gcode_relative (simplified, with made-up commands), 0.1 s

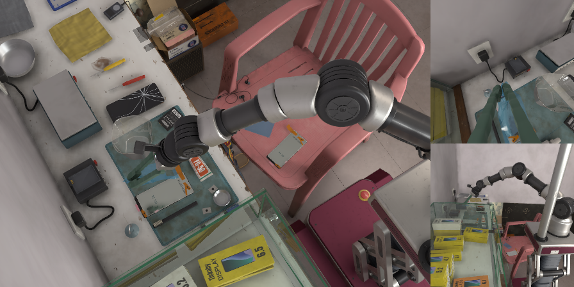R 510 668 1093, 19 58 -79, 95 -31 0, 1. Camera 45 680 2442, 31 -16 -94, -52 -85 -2

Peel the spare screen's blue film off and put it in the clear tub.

G91 G1 X10.4 Y-2.7 Z1.1 A0.2 B0.0 C-2.3 S0.0
